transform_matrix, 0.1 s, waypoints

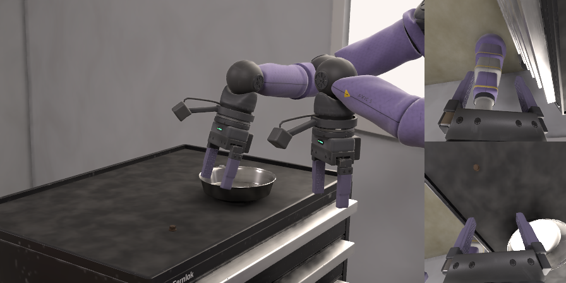R 450 -206 1035, 29 4 -96, 14 -99 0, 68. L 327 -21 1050, 0 0 -100, 0 -100 0, 68. Camera 825 878 1359, -31 -92 -22, -95 32 2
right matrix: 0.948 0.140 0.286 0.450 0.132 -0.990 0.044 -0.206 0.290 -0.004 -0.957 1.035; gripper: 0.068
left matrix: 1.000 0.001 -0.002 0.327 0.001 -1.000 0.002 -0.021 -0.002 -0.002 -1.000 1.050; gripper: 0.068

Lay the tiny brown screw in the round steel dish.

right matrix: 0.949 0.138 0.285 0.450 0.130 -0.990 0.047 -0.206 0.288 -0.007 -0.957 1.027
left matrix: 1.000 0.001 -0.002 0.327 0.001 -1.000 0.001 -0.021 -0.002 -0.001 -1.000 1.043
